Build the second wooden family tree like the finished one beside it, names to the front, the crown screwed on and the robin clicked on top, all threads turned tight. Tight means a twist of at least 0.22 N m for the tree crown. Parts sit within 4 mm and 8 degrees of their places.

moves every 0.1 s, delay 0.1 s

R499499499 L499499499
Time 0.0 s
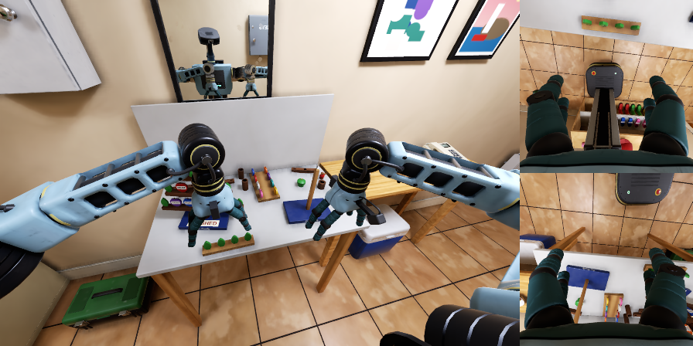C537 R551596322500600500405500468112t519434631i519566631m481566631r481434631e617553284 L477591315500600500595500532111t519566631i519434631m481434631r481566631e414553275 E481537

R499497499 L499497498
R499490498e500491501 L499490498e501491500
R500481498e500482500 L500481498e501482500
R500472498e500475501 L500473499e501475500
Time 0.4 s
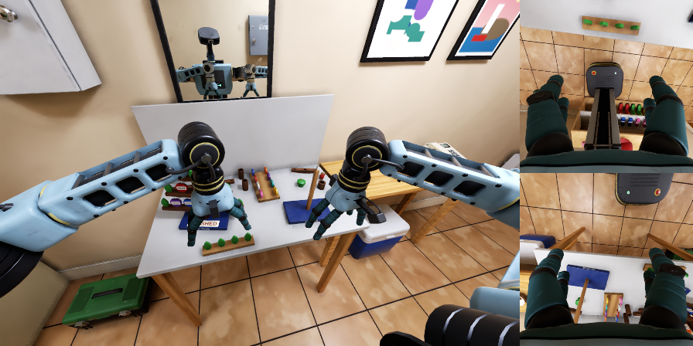C537 R551595322500600500405500468112t519434631i519566631m481566631r481434631e617553284 L477590315500600500595500532111t519566631i519434631m481434631r481566631e414552275 E481537

R500470498e499474501 L500470498e501473500
R499472499e499475502 L499473499e501475500
R499477499e499477501 L499477499e500478500
R499479499e500478501 L499479499e500480500
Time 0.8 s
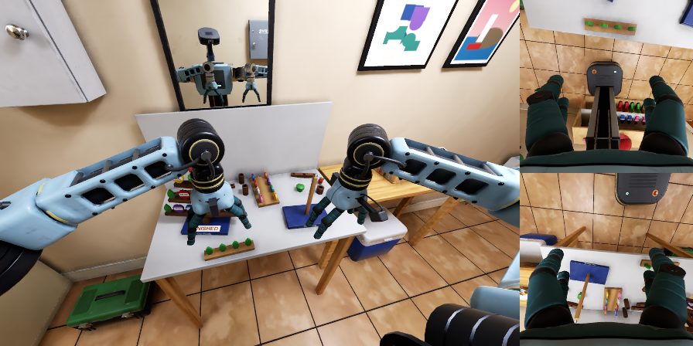C537 R551594322500600500405500468112t519434631i519566631m481566631r481434631e616552285 L477589315500600500595500532111t519566631i519434631m481434631r481566631e414552275 E481537

R499483499e500479500 L499483499e500481500
Re500486500 Le499488500
hold
L499500498
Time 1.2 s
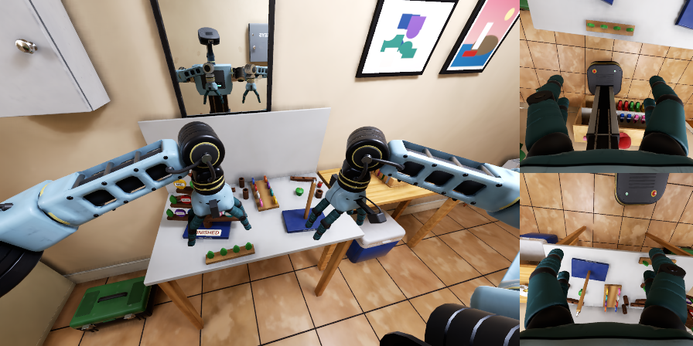C537 R551596322500600500405500468112t519434631i519566631m481566631r481434631e617553285 L477591315500600500595500532111t519566631i519434631m481434631r481566631e414552275 E481537

hold
hold
hold
B501500499
B505500497
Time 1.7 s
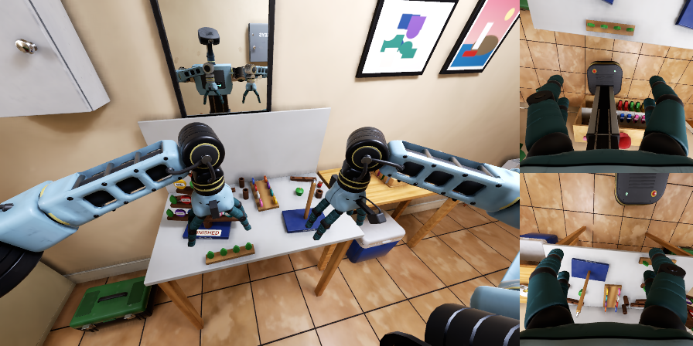C537 R551596322500600500405500468112t519434631i519566631m481566631r481434631e617553284 L477591315500600500595500532111t519566631i519434631m481434631r481566631e414552275 E481537

B511500493
B518500487
B526499482
B533499478
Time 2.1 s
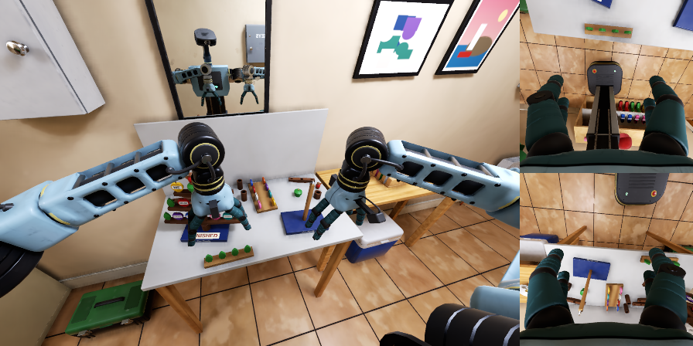C537 R551595323500600500405500468112t519434631i519566631m481566631r481434631e616553287 L477591316500600500595500532111t519566631i519434631m481434631r481566631e414553279 E481537

B538499475
B542498471
B547498468
B551498466
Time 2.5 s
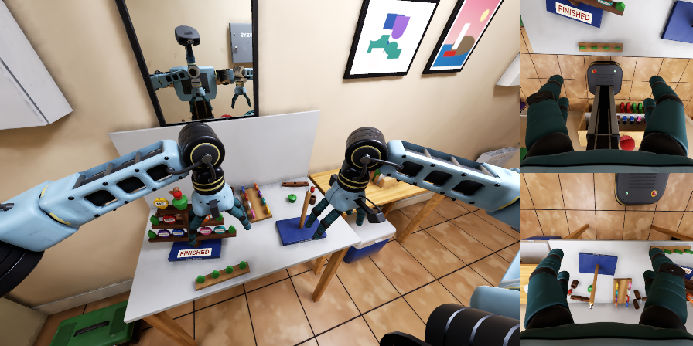C537 R551596323500600500405500468112t519434631i519566631m481566631r481434631e617553286 L477591316500600500595500532111t519566631i519434631m481434631r481566631e414552279 E481537

B553498464
B555497463
B556497462
B556497462
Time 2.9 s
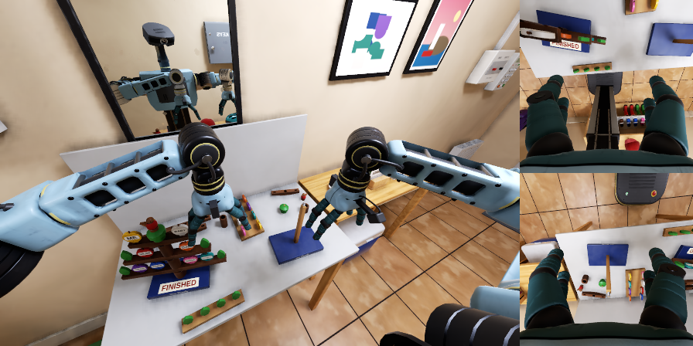C537 R551596322500600500405500468112t519434631i519566631m481566631r481434631e617553285 L477591315500600500595500532111t519566631i519434631m481434631r481566631e414552276 E481537

B554498463
B552498464
B550498466
B546498469
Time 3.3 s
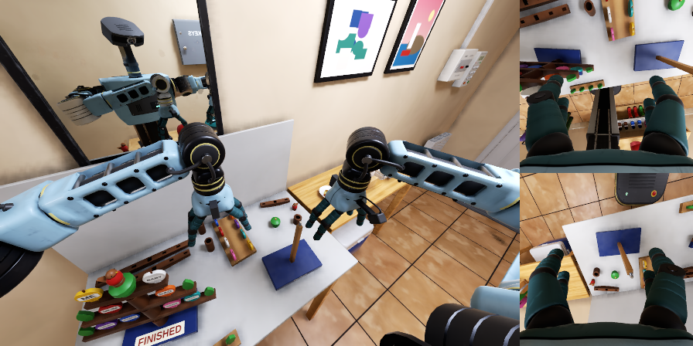C537 R551596322500600500405500468112t519434631i519566631m481566631r481434631e617553285 L477591315500600500595500532111t519566631i519434631m481434631r481566631e414552279 E481537

B542498472
B536498475
R500499497 B530499479
B524500484
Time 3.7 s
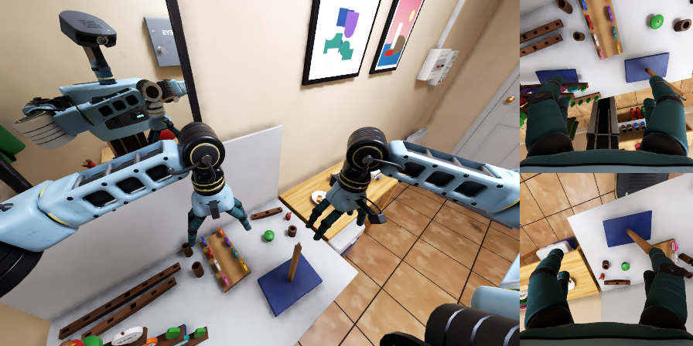C537 R552596322500600500405500468112t519434631i519566631m481566631r481434631e617553284 L477591315500600500595500532111t519566631i519434631m481434631r481566631e414552276 E481537

B517500489
B510500493
hold
hold
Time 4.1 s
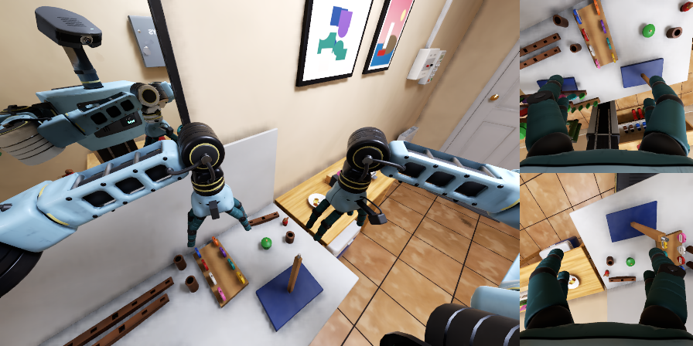C537 R552596321500600500405500468112t519434631i519566631m481566631r481434631e617553283 L477591315500600500595500532111t519566631i519434631m481434631r481566631e414552274 E481537

hold
hold
hold
hold
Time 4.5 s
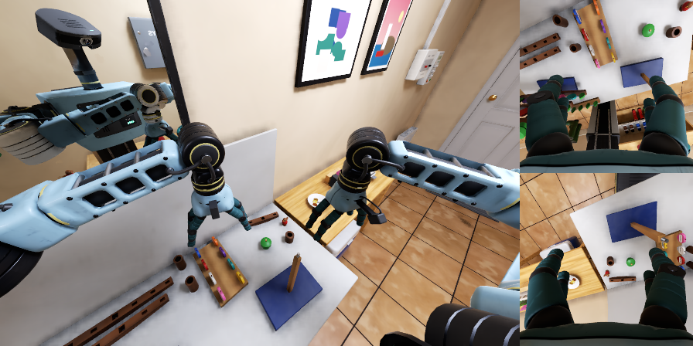C537 R551595322500600500405500468112t519434631i519566631m481566631r481434631e616553285 L477590315500600500595500532111t519566631i519434631m481434631r481566631e414552276 E481537

E503512
E508537
E513566
E517582
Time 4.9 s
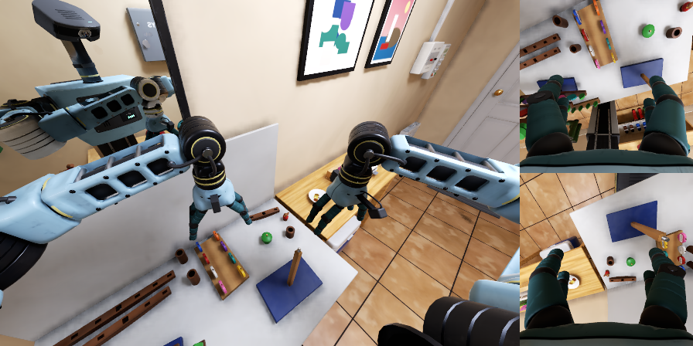C542 R553594322500600500405500469112t519434631i519566631m481566631r481434631e618551283 L479589316500600500595500531111t519566631i519434631m481434631r481566631e415551278 E482542

E516577
E511552
hold
hold
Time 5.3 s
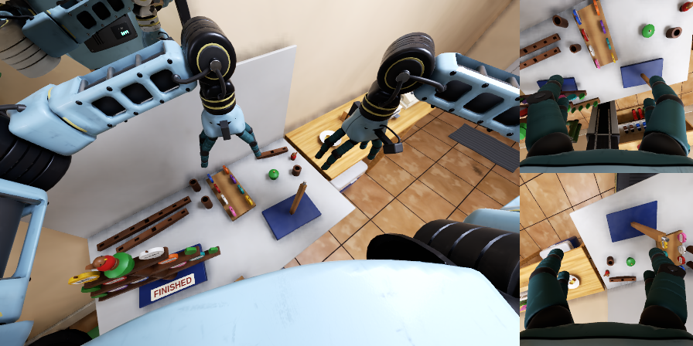C559 R559588322500600500403500476112t519434631i519566631m481566631r481434631e621545279 L484583321500600500597500525111t519566631i519434631m481434631r481566631e418545287 E486559

hold
hold
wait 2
R498504501501499500500t500506500i500494500m500494500r500506500
R497510505503497501500t500512500i500488500m500488500r500512500
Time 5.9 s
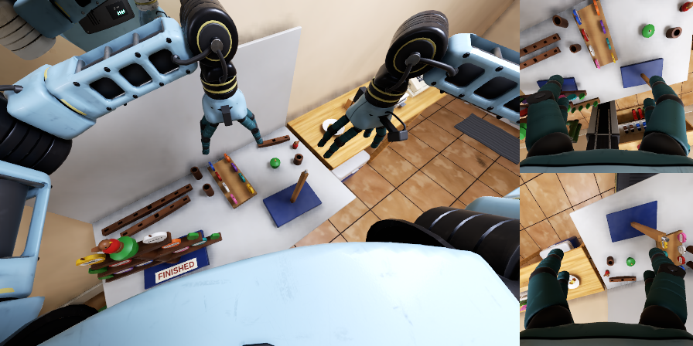C560 R559588323500600500403500476112t519434631i519566631m481566631r481434631e621545279 L485583322500600500597500524111t519566631i519434631m481434631r481566631e418545288 E486560

R495520510505495502500t500511500
R494529516507494502500t500511500i500489500m500489500r500511500
R492539521509492503500t500511500i500489500m500489500r500511500
R491547525511490504500t500511500i500489500m500489500r500511500
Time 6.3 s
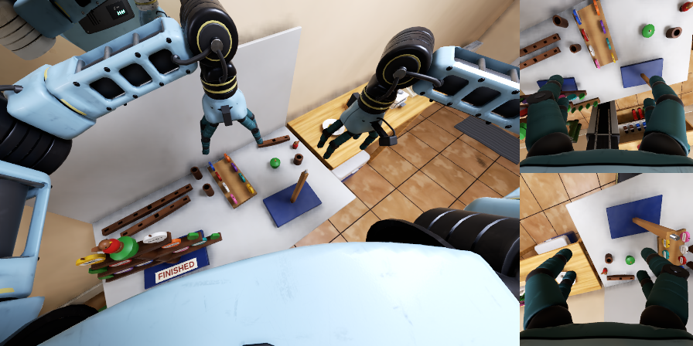C560 R557596327498600506405500470087t519449631i519552632m481552632r481448632e621546280 L485583322500600500597500524111t519566631i519434631m481434631r481566631e418545288 E486560

R490551527512489505500t500511500i500489500m500489500r500511500
R489552528512488505500t500510500i500490500m500490500r500510500
R489552528512488505500t500504500i500491500m500491500r500509500
R490552529512488506500t500504500i500496500m500496500r500504500
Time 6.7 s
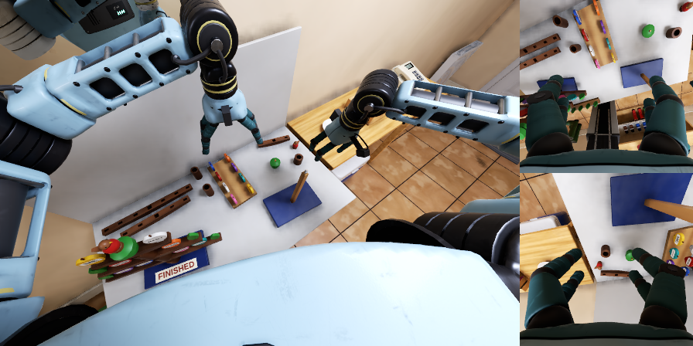C560 R554615338491598518410499457061t519462631i519540632m481540632r481460632e619548284 L485583322500600500597500524111t519566631i519434631m481434631r481566631e418545288 E486560

R490552529512488507500t500501499i500500499m500500499r500500499
R490552528512488507500t500507499i500492499m500492499r500508499
R491550526511489507500t500501500i500499500m500499500r500501500
R492547523510491506500t500506500i500490499m500490499r500510499
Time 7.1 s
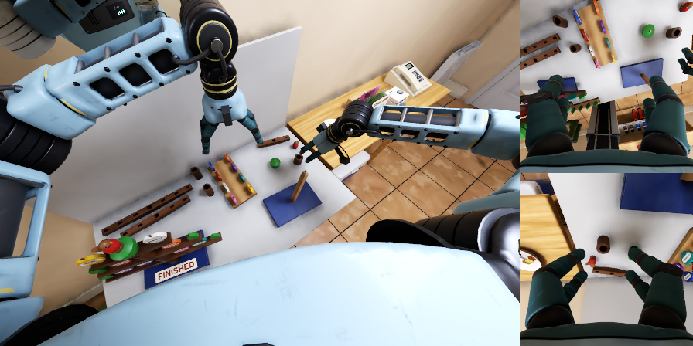C560 R550632348481594527416499445055t519465631i519536631m481536631r481464631e616551289 L485583322500600500597500524111t519566631i519434631m481434631r481566631e418545287 E486560

R493540517508493505500t500498500i500501500m500501500r500499500
R495532512506495503500i500502500m500502500r500498500
R496521507504497502500
R498513503
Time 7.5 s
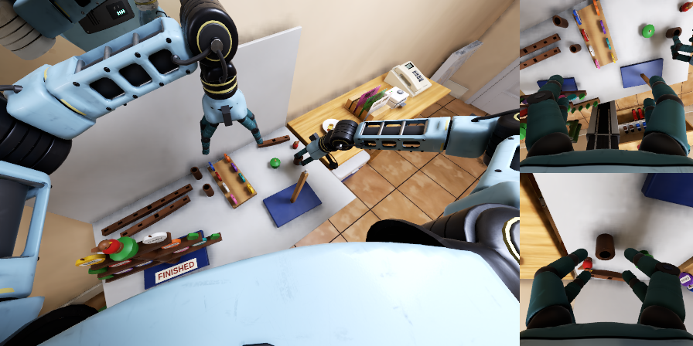C560 R548647355472590533422499437050t519467631i519533631m481533631r481467631e611555295 L485583322500600500597500524111t519566631i519434631m481434631r481566631e418545287 E486560

hold
hold
hold
hold
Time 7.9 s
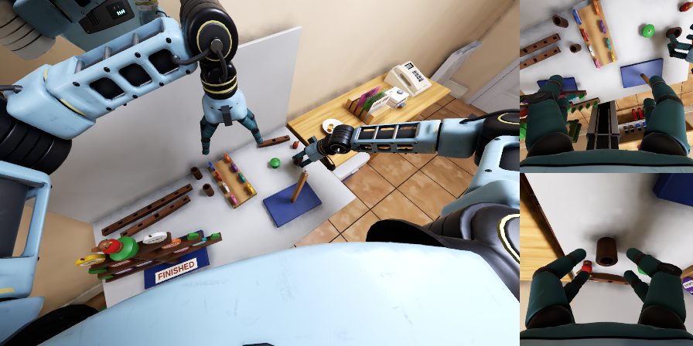C560 R548651356471589535423500436053t519465631i519535631m481535631r481465631e610556296 L485583322500600500597500524111t519566631i519434631m481434631r481566631e418545287 E486560

hold
R499499498
hold
R499498498
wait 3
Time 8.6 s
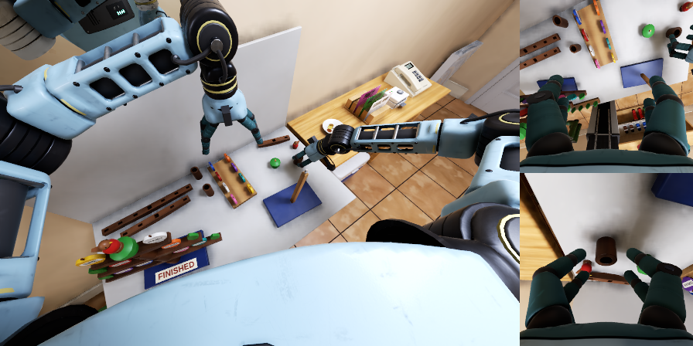C560 R547651356471589535423500436053t519465631i519535631m481535631r481465631e610556296 L485583322500600500597500524111t519566631i519434631m481434631r481566631e418545287 E486560

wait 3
R499502498
R499505498
R499510498e494500507
R499513498e493504507
R500516498e493505507
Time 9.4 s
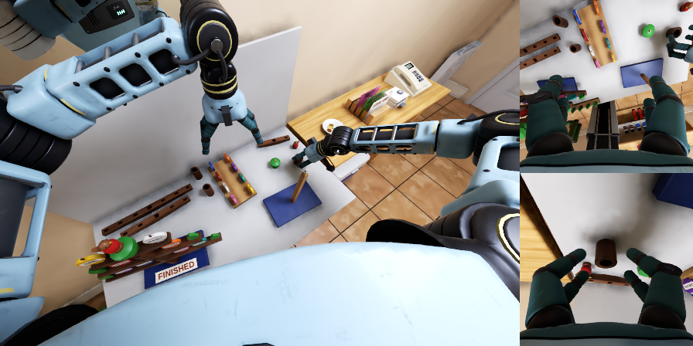C560 R547653356471589535423500436053t519465631i519535631m481535631r481465631e609557298 L485583322500600500597500524111t519566631i519434631m481434631r481566631e418545287 E486560

R500516498
R500513498
R500508499
R499504498
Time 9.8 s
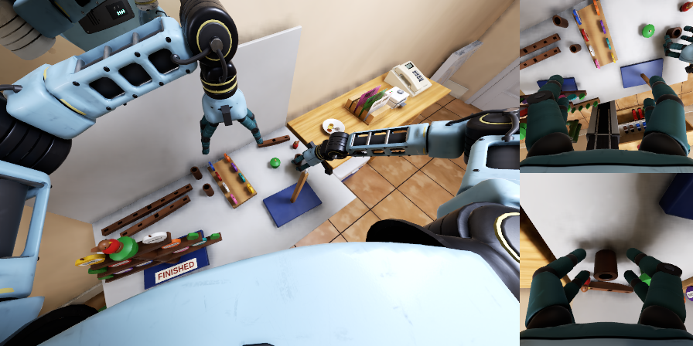C560 R548658356471589535423500436053t519465631i519535631m481535631r481465631e607559299 L485583322500600500597500524111t519566631i519434631m481434631r481566631e418545287 E486560

hold
hold
R500499499t500506500i500494500m500494500r500506500
Rt500503500i500495500m500495500r500505500
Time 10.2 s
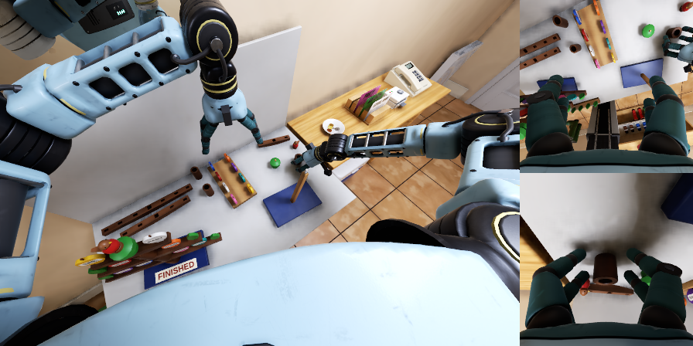C560 R547659356471589535423500436053t519465631i519535631m481535631r481465631e607559299 L485583322500600500597500524111t519566631i519434631m481434631r481566631e418545287 E486560

Rt500512498i500482496m500482496r500518496
Rt500505500i500495500m500495500r500505500
Rt500504501i500496501m500496501r500504501
Rt500503500i500494500m500492499r500508499
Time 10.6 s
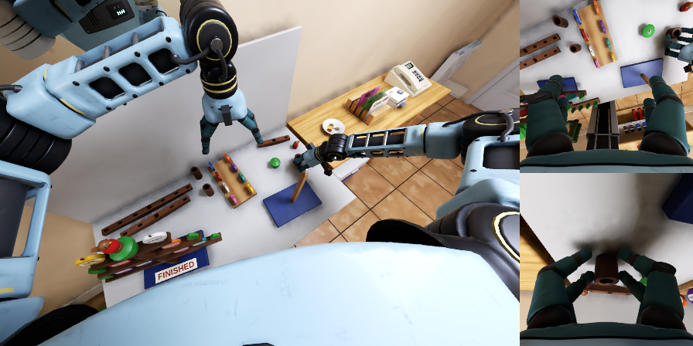C560 R548659356471589535423500436033t519475630i519524630m481526630r481474630e607559299 L485583322500600500597500524111t519566631i519434631m481434631r481566631e418545287 E486560

Rt500513496i500479493m500477493r500523493
Rt500519492i500471486m500468486r500532486
Rt500497501i500507501m500499500r500501500
R499496499i500517506
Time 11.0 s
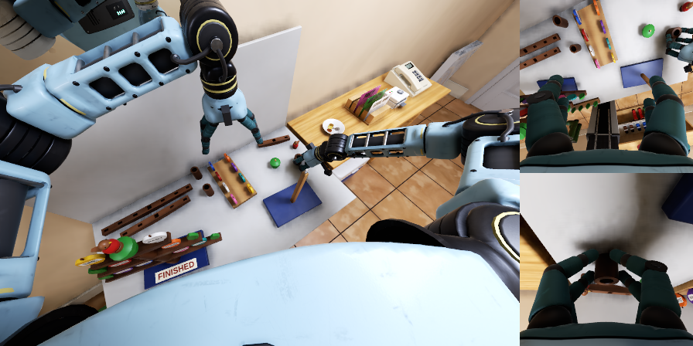C560 R548659356471589535423500436000t519489626i519504623m481524631r481476631e607559299 L485583322500600500597500524111t519566631i519434631m481434631r481566631e418545287 E486560

R499492499
R499486499r500501500
R499482498r500502500
R499482498
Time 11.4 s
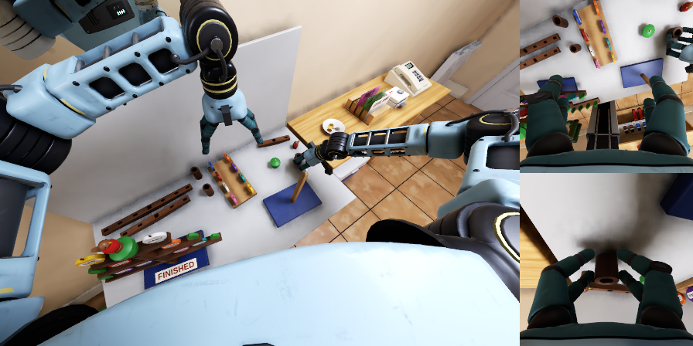C560 R548657356471589535423500436030t519477631i519523631m481526631r481474631e608558298 L485583322500600500597500524111t519566631i519434631m481434631r481566631e418545287 E486560

R499486498m500497500
R499492499r500503500
hold
Rm500496499r500504499
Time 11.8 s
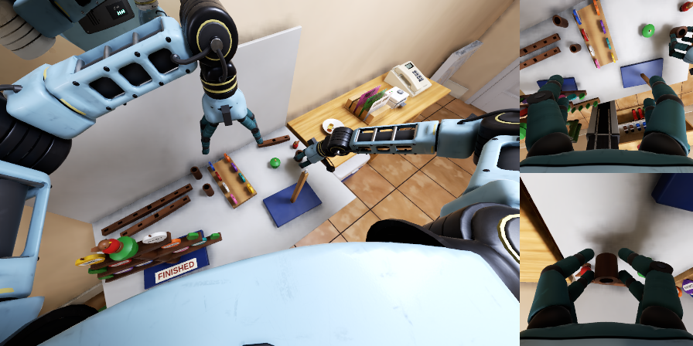C560 R548652356471589535423500437031t519476631i519524631m481526632r481474632e610556297 L485583322500600500597500524111t519566631i519434631m481434631r481566631e418545287 E486560

hold
Rr500504499
R499498498500499500500m500496499r500504499
R499493497501497500500
R498487494501495500500m500495499r500505499
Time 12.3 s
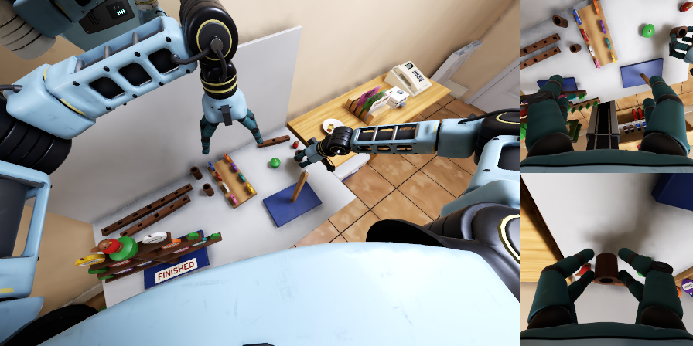C560 R548652356471589534423500436031t519476631i519524631m481525631r481475632e610556297 L485583322500600500597500524111t519566631i519434631m481434631r481566631e418545287 E486560

R497477489500490500500
R496466484500485500500
R496456479500480500500
R495449475501476500500
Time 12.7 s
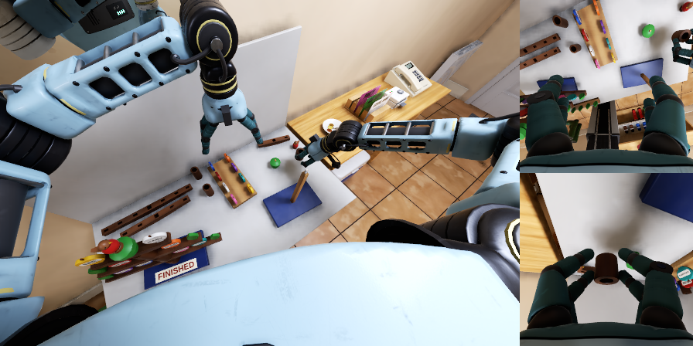C560 R547643352467589531433500426031t519476631i519524631m481525631r481475631e613554292 L485583322500600500597500524111t519566631i519434631m481434631r481566631e418545287 E486560

R495445471500474500500m500494498r500506498
R494444469500475501500
R493444468500477501500
R492445467500478501500
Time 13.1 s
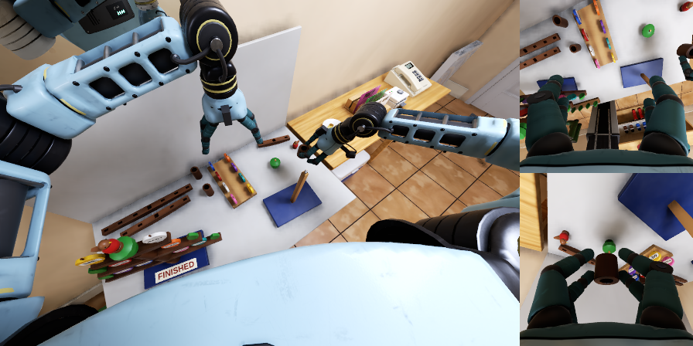C560 R545623342459589520458501409031t519476631i519524631m481525631r481475631e620551281 L485583322500600500597500524111t519566631i519434631m481434631r481566631e418545287 E486560

R492445466499480501500
R491446466499481501500m500493499r500506499
R490449464499479501500
R490453462499477500500r500507499
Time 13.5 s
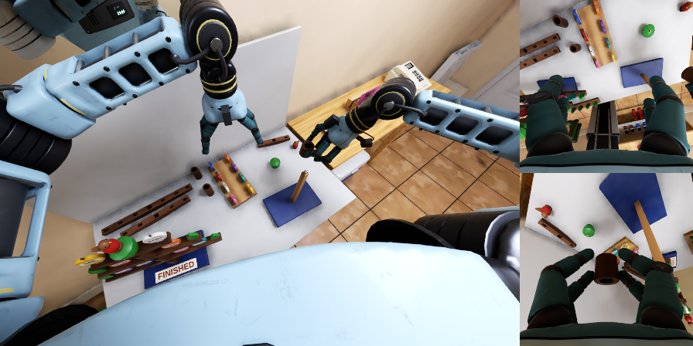C560 R542601328454588508485501401031t519476631i519524631m481525631r481475631e624551272 L485583322500600500597500524111t519566631i519434631m481434631r481566631e418545288 E486560

R490461461499476500500
R491471463499476500500
R492484470499479501500m500493498
R494493477499484501500
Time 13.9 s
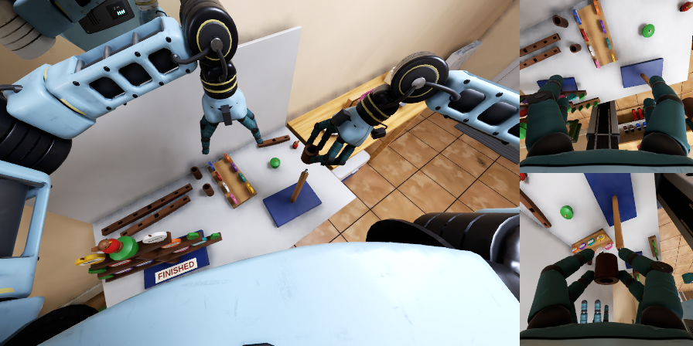C560 R539590315454588494513501401031t519476631i519524631m481525631r481475631e624550271 L485583322500600500597500524111t519566631i519434631m481434631r481566631e418545288 E486560

R496500486500490500500m500492498
R498504493500495500500r500508498
hold
hold
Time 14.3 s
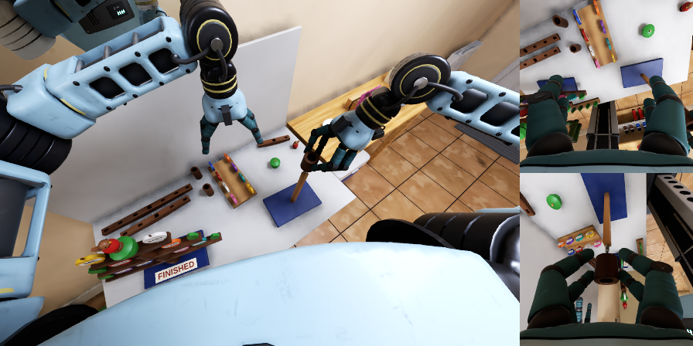C560 R538591312454588490522501402031t519476631i519524631m481525631r481475631e624550271 L485583322500600500597500524111t519566631i519434631m481434631r481566631e418545288 E486560

hold
hold
Rm500492498
hold
Rr500509498
Rm500491498
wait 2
R500501498
R500504498
R500508498
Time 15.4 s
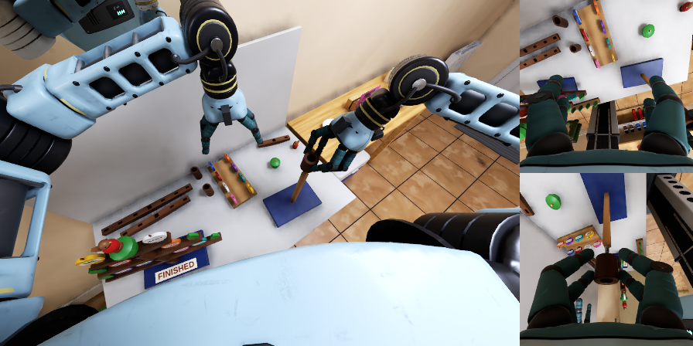C560 R538591312454588490522500402031t519476631i519524631m481525631r481475631e624550271 L485583322500600500597500524111t519566631i519434631m481434631r481566631e418545288 E486560

R500511498
R500514498
R500516499
R500519499m500490498r500510498
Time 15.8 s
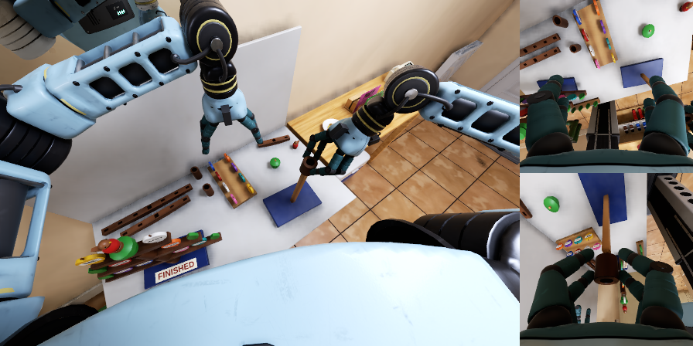C560 R538596312454588490522500403031t519476631i519524631m481525631r481475631e624551270 L485583322500600500597500524111t519566631i519434631m481434631r481566631e418545288 E486560

R499523499r500510498
R499528498r500510497
R500533499m500490497
R500538498
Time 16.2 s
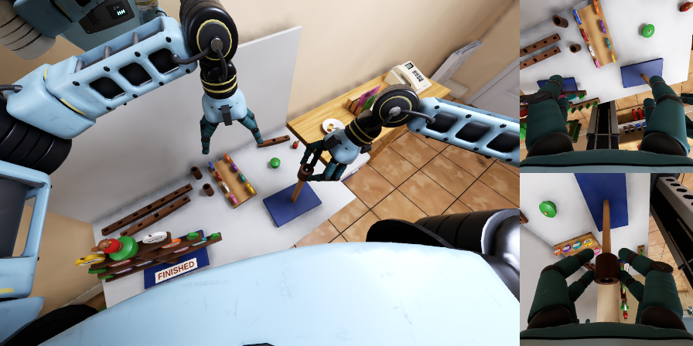C560 R538605312454588490522500403031t519476631i519524631m481525631r481476631e624551270 L485583322500600500597500524111t519566631i519434631m481434631r481566631e418545288 E486560

R500541499
R499541498
R499541499
R500542499m500489497
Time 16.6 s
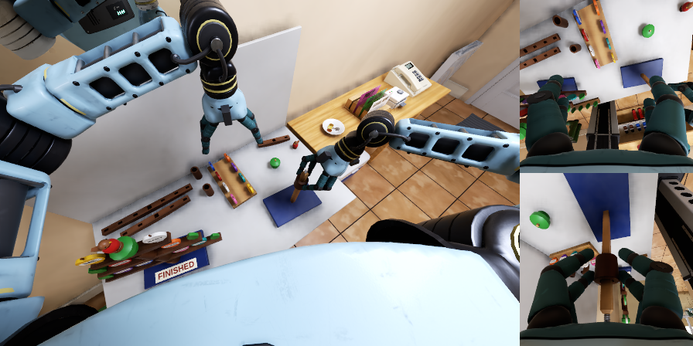C560 R538622312454588489522500403031t519476631i519524631m481525631r481476631e623552274 L485583322500600500597500524111t519566631i519434631m481434631r481566631e418545288 E486560

R500542499
R500542498e493504519
R500541498e491504520
R500541499e490506520
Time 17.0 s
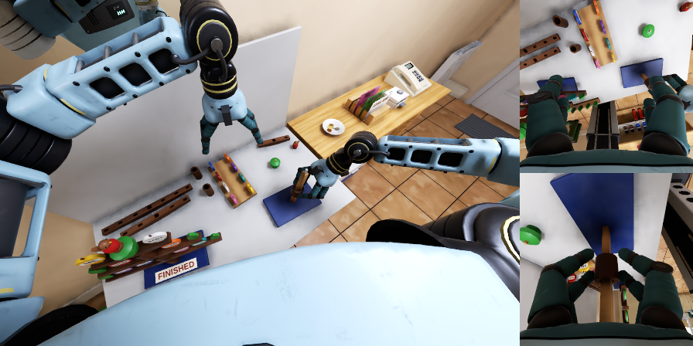C560 R538638312454588489522500403031t519476631i519524631m481525631r481476631e620554280 L485583322500600500597500524111t519566631i519434631m481434631r481566631e418545288 E486560

R500540499
R500535499
R500528499
R500519498
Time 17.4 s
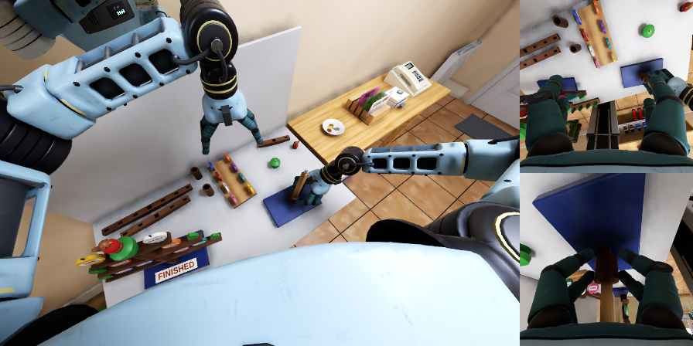C560 R538651312454588489522500403031t519476631i519524631m481525631r481476631e617557287 L485583322500600500597500524111t519566631i519434631m481434631r481566631e418545287 E486560

R499511498r500510498
Rm500488497
hold
Rr500511497
R500500500
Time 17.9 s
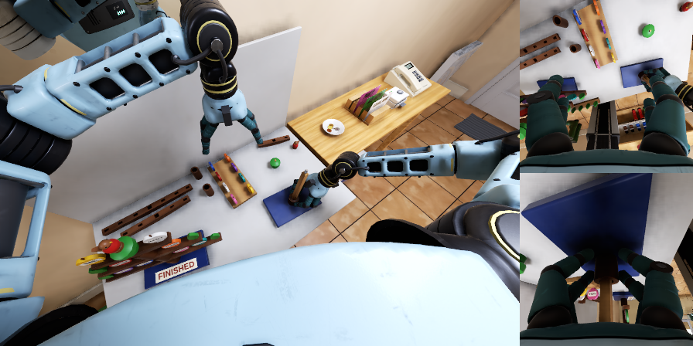C560 R538654311454588490522500403031t519476631i519524631m481524631r481475631e616558288 L485583322500600500597500524111t519566631i519434631m481434631r481566631e418545288 E486560

hold
hold
Rt500493500i500507500m500495498r500505498 L496502497500496500500t500494500i500506500m500506500r500494500e496495498
Rt500491501i500509500m500499499r500501499 L492505496501490500500t500488500i500512500m500512500r500488500e490491495
Rm500500499r500500499 L485510494501482500500t500488500i500512500m500512500r500488500
